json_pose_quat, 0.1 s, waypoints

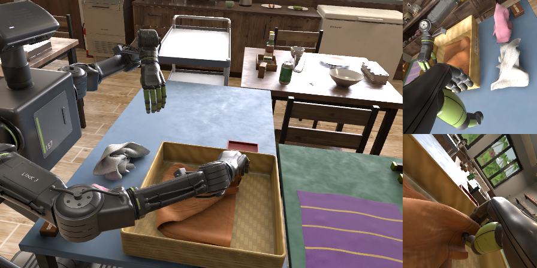R 629 25 67, 28 41 -87, 3 90 44, 7, tips 16 39 123, 21 61 126, 5 61 125, -12 56 122, -27 58 109. L 315 219 169, 0 1 -100, -41 91 1, 52, tips 15 -14 124, 21 -80 125, 4 -80 125, -12 -81 122, -28 -83 109. Base. Camera 625 -737 667, -11 85 -52, 99 16 5
{"right": {"position": [0.629, 0.025, 0.067], "rotation": [0.136, 0.047, 0.965, 0.221], "gripper": 0.007, "thumb": [0.016, 0.039, 0.123], "index": [0.021, 0.061, 0.126], "middle": [0.005, 0.061, 0.125], "ring": [-0.012, 0.056, 0.122], "little": [-0.027, 0.058, 0.109]}, "left": {"position": [0.315, 0.219, 0.169], "rotation": [0.001, -0.208, 0.978, 0.003], "gripper": 0.052, "thumb": [0.015, -0.014, 0.124], "index": [0.021, -0.080, 0.125], "middle": [0.004, -0.080, 0.125], "ring": [-0.012, -0.081, 0.122], "little": [-0.028, -0.083, 0.109]}, "base": [0.000, 0.000, 0.000]}

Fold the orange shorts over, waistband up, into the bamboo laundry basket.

{"right": {"position": [0.629, 0.019, 0.062], "rotation": [0.133, 0.046, 0.968, 0.206], "gripper": 0.000, "thumb": [0.016, 0.050, 0.119], "index": [0.021, 0.051, 0.122], "middle": [0.005, 0.056, 0.123], "ring": [-0.012, 0.057, 0.121]}, "left": {"rotation": [0.001, -0.209, 0.978, 0.003], "thumb": [0.015, -0.013, 0.124], "ring": [-0.012, -0.082, 0.122], "little": [-0.027, -0.084, 0.109]}, "base": [-0.001, 0.000, 0.000]}
